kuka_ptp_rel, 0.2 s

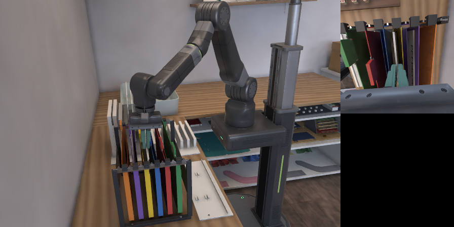R joints -40 43 71 -2 63 131, 553 316 272, 6 0 -100, 100 0 6, 4. Torso joints 526. Base. Camera 592 1194 766, -14 -91 -40, -98 17 -5

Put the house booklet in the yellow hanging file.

PTP_REL {A1 0.06, A2 1.31, A3 0.95, A4 -0.05, A5 -2.26, A6 0.06}
GRIP(0.1)
